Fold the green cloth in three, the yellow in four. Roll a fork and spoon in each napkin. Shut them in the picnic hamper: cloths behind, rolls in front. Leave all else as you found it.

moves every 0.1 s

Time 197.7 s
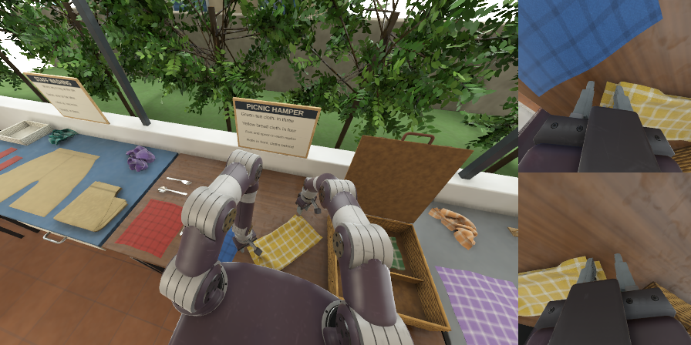C548 R561712370500600500585500553037e558606322 L484713322501600500585499553038e490588334 E515548

R495469496 L503469501
R492465495 L506465502
R491466494 L507467503
R491472494 L506473503
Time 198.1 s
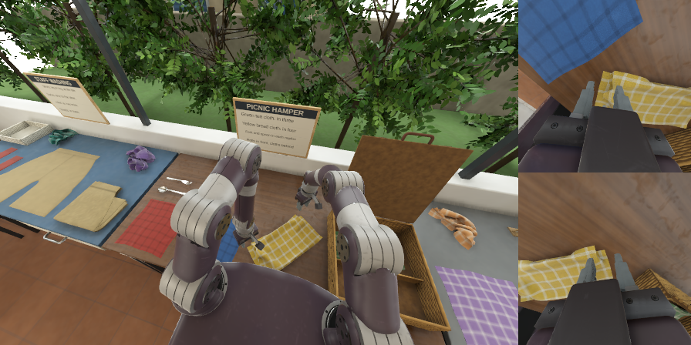C548 R557698369500600500585500553037e556593320 L487700323501600500585499553038e489574328 E515548

R495484495 L504484502
R498494498 L502494501
hold
hold
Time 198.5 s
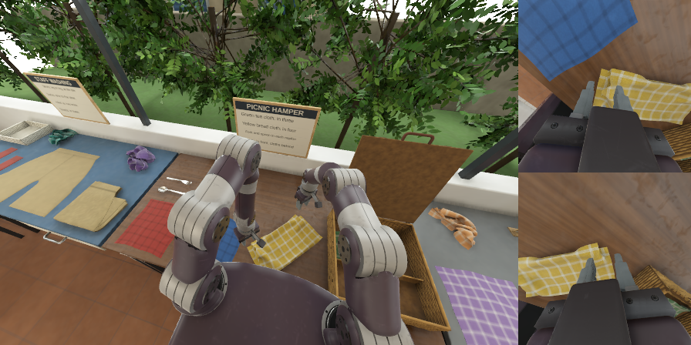C548 R557696368500600500585500553037e555590319 L487697324500600500585500553038e489570326 E515548

hold
hold
R501499495 L500499500500507500500
R503499491 L501498501500514500500
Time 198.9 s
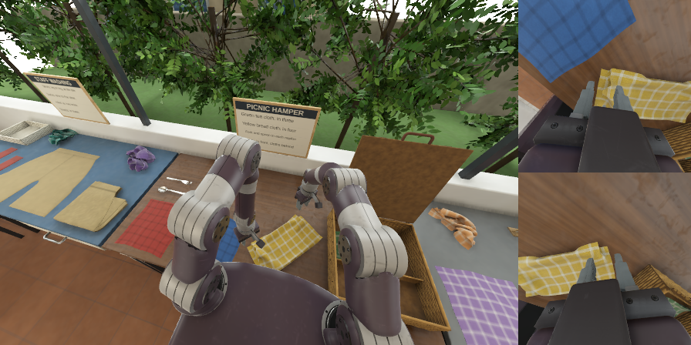C548 R557696367500600500585500553037e555589319 L488697324501600500588500547038e489570326 E515548

R503498489500501500500 L502497501500518500500
R503498487 L502497501500519500500
R503498488 L502498502501519500500
R503499487500501500500 L503498502501519500500
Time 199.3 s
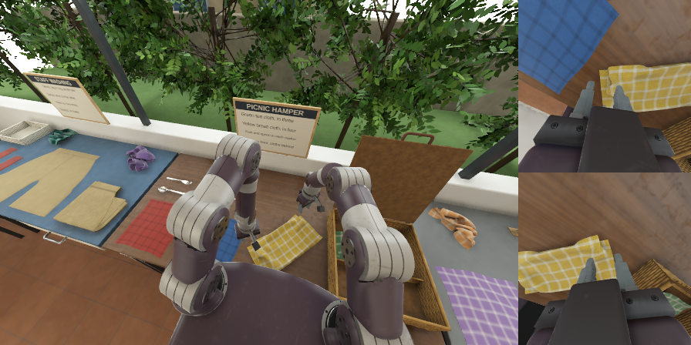C548 R558695362500600500585500553037e556586317 L488696325501600500598499522038e488569325 E515548

R503499487 L503498502500519501500
R502499486 L503498502500519501500
R501499486 L504498502500519500500
R501499486500501500500 L504498502500519500500
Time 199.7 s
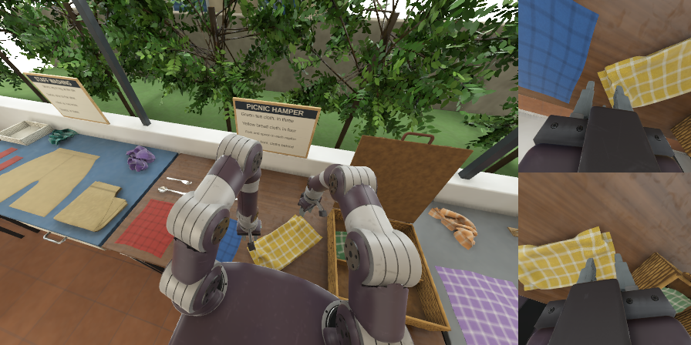C548 R559695357500600500585500552037e556583315 L490696326500600500600500494038e489568324 E515548

R501499486 L504499502500519500500
R500499486 L504499503500519500500
R500499486 L504499503500519500500
R499499486500501500504 L504499503501519500503
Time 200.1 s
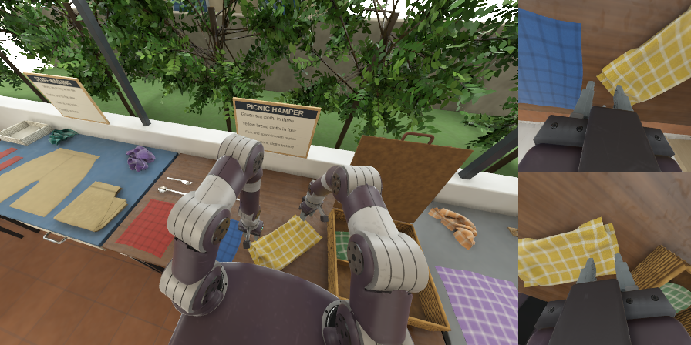C548 R559695351500600500586500551039e557581313 L492696328500600500594500466039e490568324 E515548

R498499485 L504499502501519500500
R498499485 L505499503500519500500
R498500484 L505499503500519500500
R497500484 L506500504500519500500
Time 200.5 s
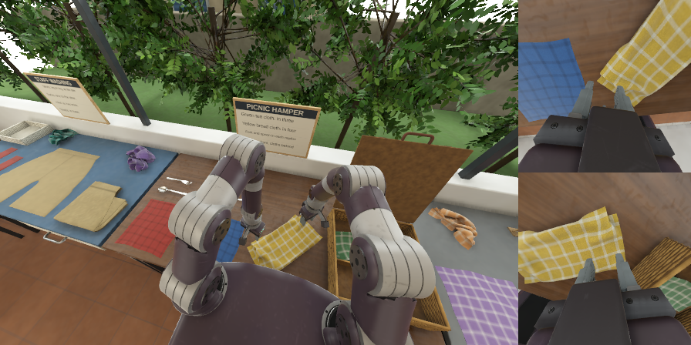C548 R558695345500600500586500551041e556578311 L494696329500600500581500441041e491568324 E515548

R496500482 L506500504500519500500
R496500482 L507500504500519500500
R497500481 L507500504501519500500
R497500480 L507501504501519500500
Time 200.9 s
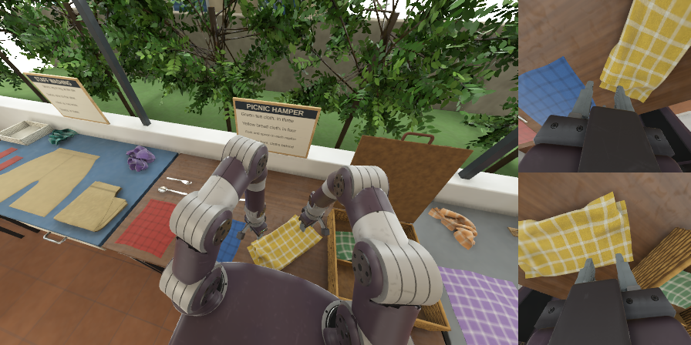C548 R557696338500600500586500551041e556576308 L497696331500600500561500421041e492569323 E515548

R496501480 L508501504500519500500e504503498
R495501480e499499498 L508501504500519500500e502504496
R496501481e499498500 L509501505500519500500e502504496
R496501481 L509501505500519500500
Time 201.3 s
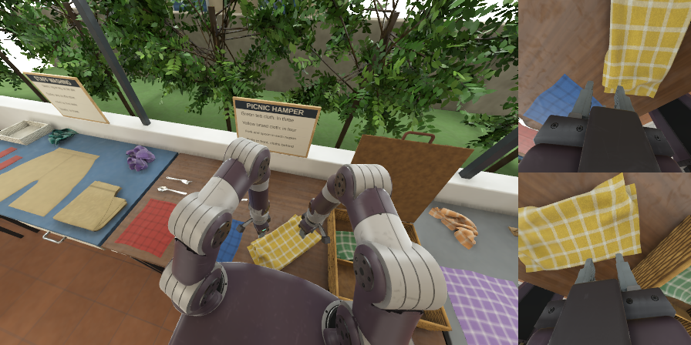C548 R555696330500600500586500551041e555573307 L500696334500600500537500407041e493569322 E515548

R496501482 L509501505500519500500
R496501483 L510501504500519500500
R496502485 L510501504500519500500
R497502486500500499503 L510502504500519500503
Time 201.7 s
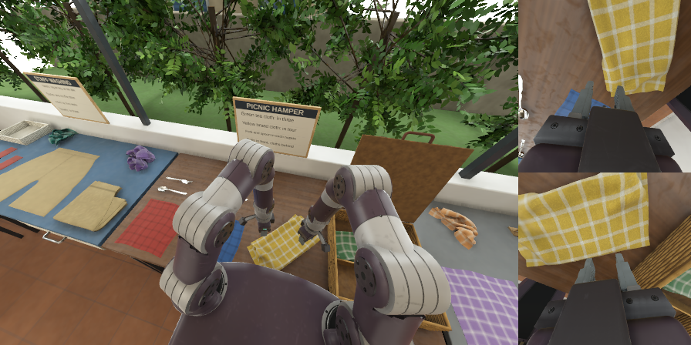C548 R553697323500600500586500551043e553572306 L504697336499600499510500400042e496571322 E515548

R496502487 L510502505501519499500
R495502488 L511502504501519499500
R494502489 L512503504500519500500
R493503489 L514503504500519500500
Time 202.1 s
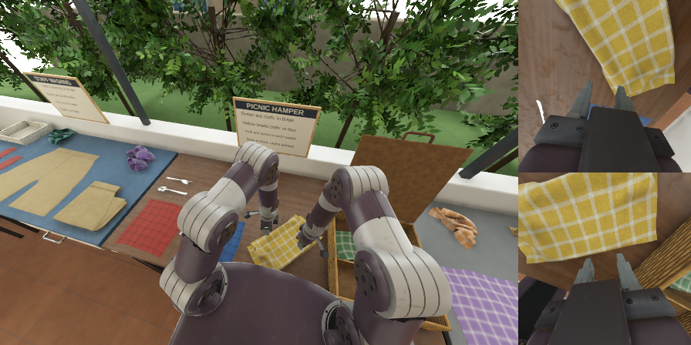C548 R551698319500600500586500551044e552573305 L510698338500600500482500402044e499573323 E515548

R491504490 L516504505500519500500
R490504491 L517504505500519500500
R489504491 L517505505500519500500
R489505492 L516506504501519500500
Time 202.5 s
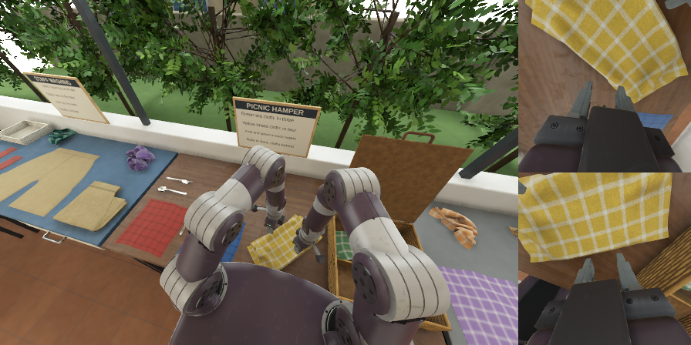C548 R547700315500600500586500551044e548574304 L517701341499600499455499411044e503576323 E515548

R489506493 L515507503501519499500
R489507493 L513507503500519499500
R490507495 L511508503500519500500
R491508496 L509509502500519500500
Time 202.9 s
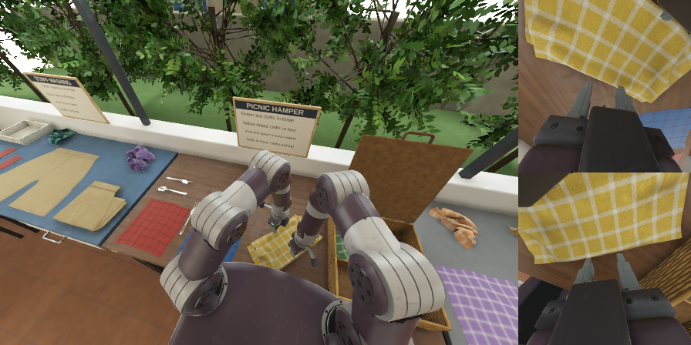C548 R543703313500600500586500551044e544577305 L522704342500600500432499427044e506580323 E515548

R493510497 L506511501500518500500
R494511499500500500500 L504512500501518499500
R496515501 L502516500501516499500
R497517502 L500518499500513500500
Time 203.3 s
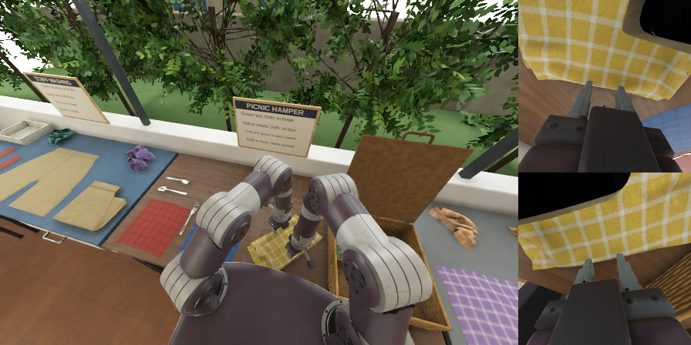C548 R541709314500600500586500551044e542582307 L524711343500600500416500446044e508586324 E515548

R499512502 L499512499500507500500
hold
hold
L499499499500500500500
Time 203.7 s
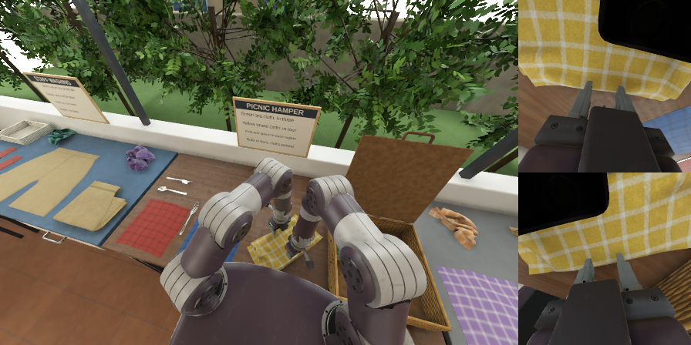C548 R540711314500600500586500551044e541585308 L523713342500600500414500449044e509589325 E515548

R499499499
hold
L500499499
hold
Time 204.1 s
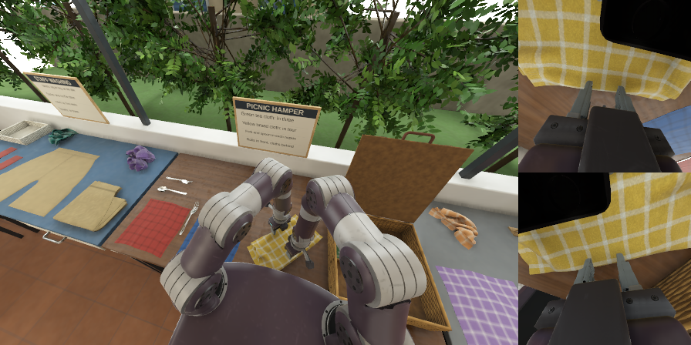C548 R540711314500600500586500551044e541585308 L523713342500600500414500450044e509589325 E515548

R501501499 L501501498
R502504499 L501504497
R503508499e502509507 L502508497
R503512499e502512510 L502512496
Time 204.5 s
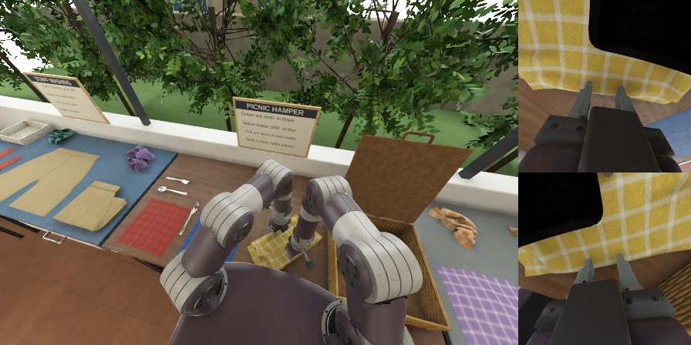C548 R541714314500600500586500551044e542587309 L524716342500600500414500450044e510591325 E515548

R502514499e499514510 L502514496
R501513499e500513506 L500513498e502508501
R500509499 L500509499
R500505499 L499505499
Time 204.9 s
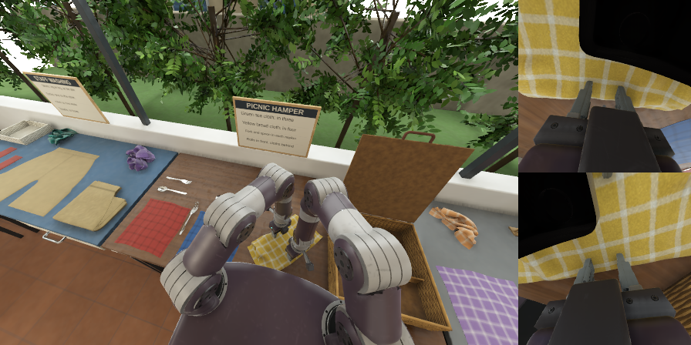C548 R542718314500600500586500551044e542592312 L525719341500600500414500449044e511594326 E515548

R499502499 L499505499
hold
hold
hold
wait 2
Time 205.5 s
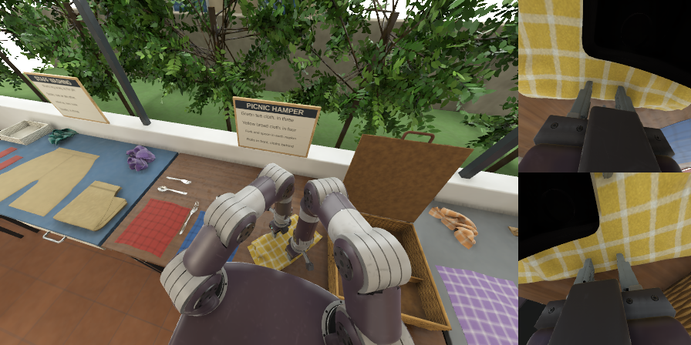C548 R542718314500600500586500551044e542592313 L525719342500600500414500449044e511595326 E515548

R500503500500500500494 L499504499500500500493
hold
L500504499500500499490
hold
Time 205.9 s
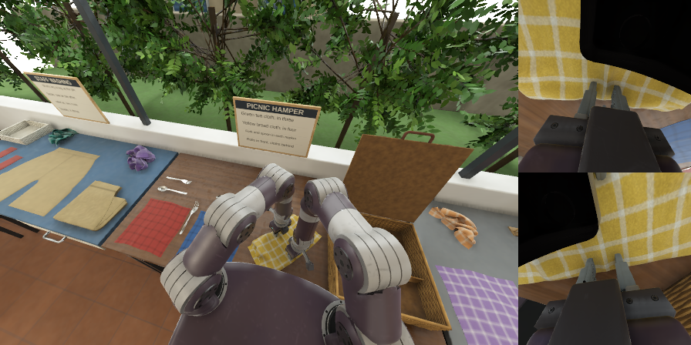C548 R542718315500600500586500551038e542592313 L525719342500600501414500449030e512595326 E515548

L499504499499500500509
hold
hold
hold
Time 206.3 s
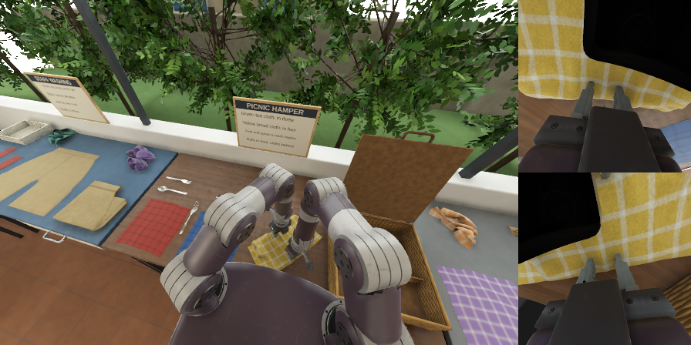C548 R542718314500600500586500551038e542592313 L525719342500600500414500449039e512595326 E515548

R500502499500500500495 L499504499500500499494
hold
hold
L499505498499500500500
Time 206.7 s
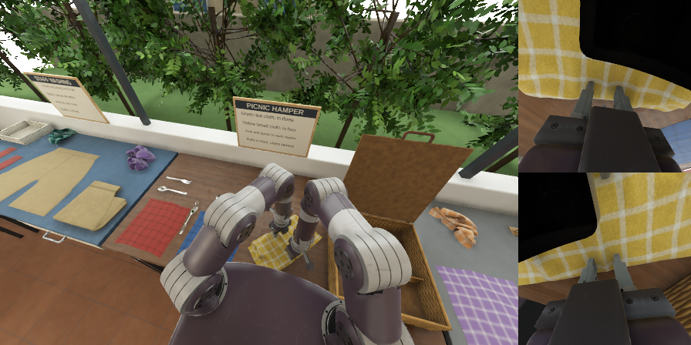C548 R542718314500600500586500550033e542592313 L525719342500600501414500449039e511595326 E515548

hold
hold
L499504499
hold
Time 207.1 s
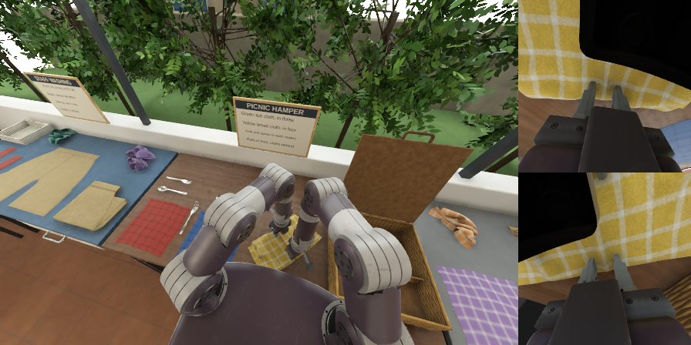C548 R542718314500600500586500550033e542592313 L525719342500600500414500449033e512595326 E515548

R499502499500500500494 L499504499500500500494
hold
hold
hold
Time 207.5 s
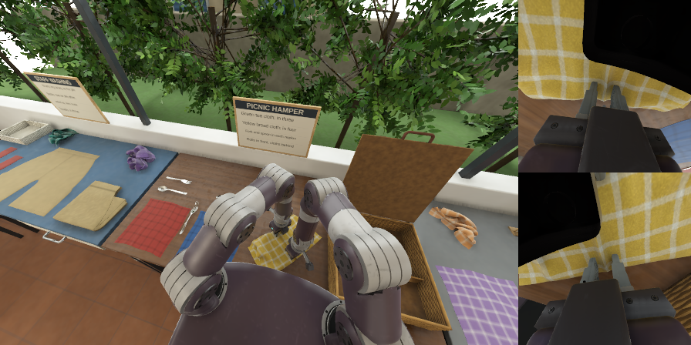C548 R542718314500600500586500550028e542592313 L525719342500600501414500449028e512595326 E515548

R500502499500500500494 L499504499499500499495
hold
R500502499500500500495 L499504499499500500494
hold
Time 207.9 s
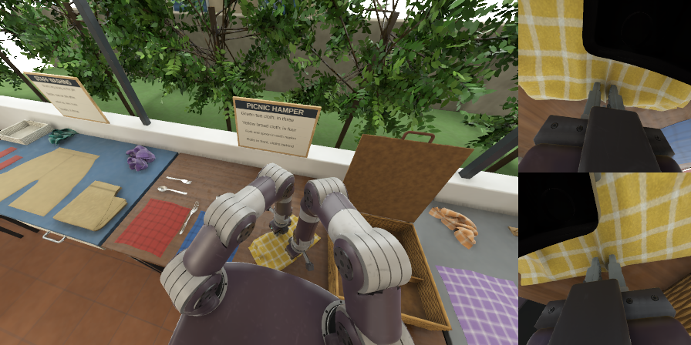C548 R542718314500600500586500550018e542592313 L525719342500600500414500449018e511595326 E515548

R500502499499500500494 L500504499500500500494
hold
R500502500500500499494 L499504499500500500494
R500502499500500500494 L499504499499500500494
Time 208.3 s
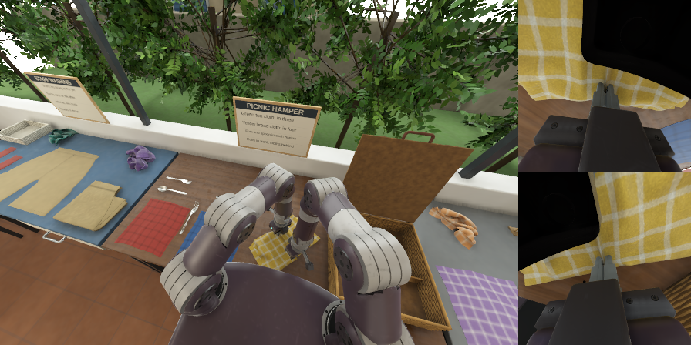C548 R542718314500600500586500550005e542592313 L525719342500600501414500449005e512595326 E515548

R500502499500500500500
hold
hold
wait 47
R500499499 L500501499500500499500
